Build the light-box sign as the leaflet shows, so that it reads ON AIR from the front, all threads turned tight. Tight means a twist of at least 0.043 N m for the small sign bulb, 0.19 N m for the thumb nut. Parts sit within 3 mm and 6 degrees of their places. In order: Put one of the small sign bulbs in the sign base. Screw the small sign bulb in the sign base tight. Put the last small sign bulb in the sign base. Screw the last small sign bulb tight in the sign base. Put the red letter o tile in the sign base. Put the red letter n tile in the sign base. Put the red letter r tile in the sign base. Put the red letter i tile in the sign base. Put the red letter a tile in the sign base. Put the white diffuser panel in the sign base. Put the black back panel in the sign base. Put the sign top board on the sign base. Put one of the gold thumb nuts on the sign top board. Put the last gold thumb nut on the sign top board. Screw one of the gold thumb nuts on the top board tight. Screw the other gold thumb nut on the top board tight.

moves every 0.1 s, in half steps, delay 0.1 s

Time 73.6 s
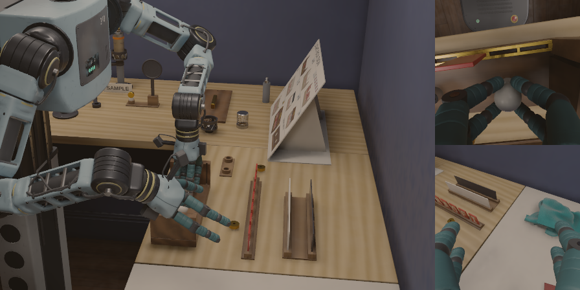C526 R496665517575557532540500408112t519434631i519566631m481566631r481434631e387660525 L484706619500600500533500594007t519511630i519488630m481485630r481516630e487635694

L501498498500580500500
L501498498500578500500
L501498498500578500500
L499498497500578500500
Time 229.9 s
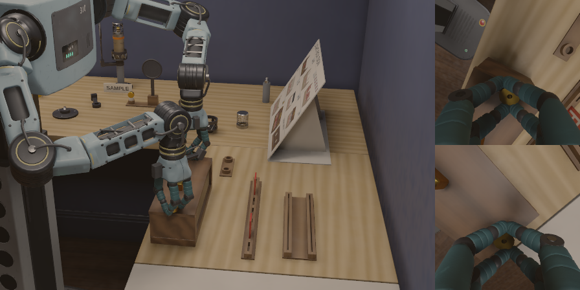C526 R477694570500600500562500422000t520494631i519505630m481507632r481497630e408646537 L485694639499600500594501533000t520501629i519490632m481497629r481508632e482623714

R498498503500546500500 Lt499491496i500522488m500515492r500479489
R498500503500586500500
R500500504500578500500t499512494i500484491e499514513
R499500506500546500500
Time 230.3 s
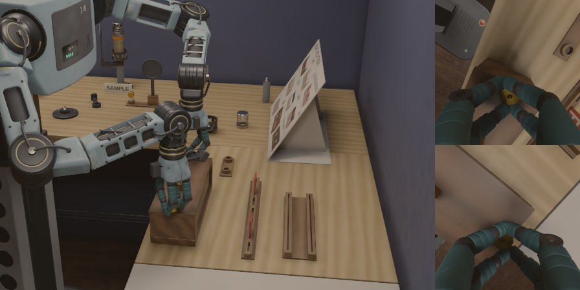C526 R477693570500600500543500410000t519496630i519503630m481507632r481498629e408648538 L485694639499600500594501533000t520500629i519491632m481497629r481508632e482623714

hold
Li500523488
hold
hold
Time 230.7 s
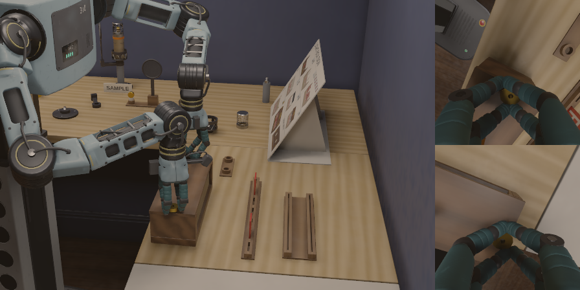C526 R477694570499600500524500403000t520495631i519505630m481508632r481498629e408649539 L485694639499600500594501533000t520500629i519491632m481499629r481506631e482623714

R499498506501528498500 L497498501498538499500
R497498505500556500500 L496498503498576499500
R494496506500576500500 L496496503498602499500e506480497
R494496506500582500500 L498496503500610500500
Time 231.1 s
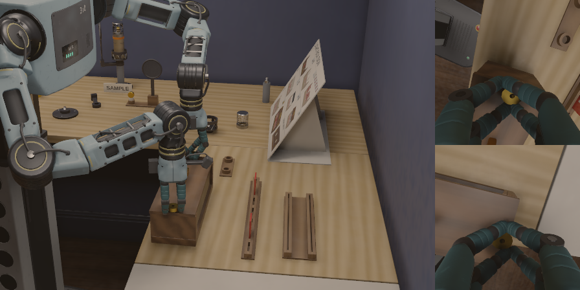C526 R476693570500600500504500400000t520495631i519505630m481508632r481498629e407650540 L485694639499600500600501508000t520500629i519490632m481498629r481508632e482622714

R496496507498582499500 L500494504500612500500r500478488
R496496507500584500500r500514492 L501494503500614500500
R498496508500584500500 L501494503498614499500t499493496i500523488m500513493r500479489
R497496505500584500500 L502494501498614499500
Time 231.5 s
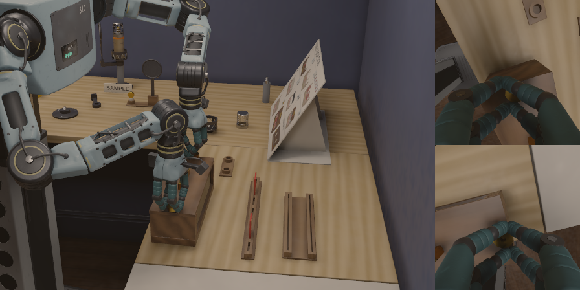C526 R476693570500600500456500410000t519495631i519505630m481508632r481498629e406653543 L485693640499600501584501445000t520499629i519490633m481498629r481508632e483619714

R495496504500582500500e498518524 L502492501500614500500
R495494504500578500500 L503490499500608500500i500524487m500514492r500478488
R494490503500556500500 L501484498500576500500
R495484502498528499500m500478487 L497478496498542499500r500479488
